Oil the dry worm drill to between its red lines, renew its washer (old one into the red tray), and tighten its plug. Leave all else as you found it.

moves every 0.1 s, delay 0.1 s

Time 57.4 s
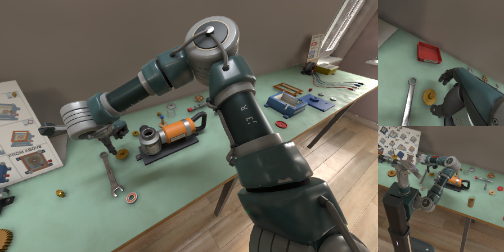C543 R432596335500600500482500598062t515508625i524585625m506585625r490541566l478539560e513519322 E470542

R500460499
R500470499
R499480499
R499490498501500500500
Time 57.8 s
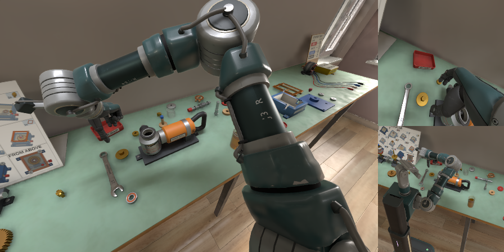C543 R433581335500600499482501598062t515508625i524585625m506585625r490541566l478539560e518512319 E470542

hold
hold
R500500499
hold
B499501499
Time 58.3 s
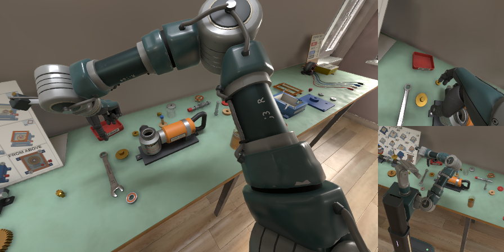C543 R433579335500600500482500598062t515508625i524585625m506585625r490541566l478539560e518511319 E470542

B492506490
B481517474
B470528457
B462536446
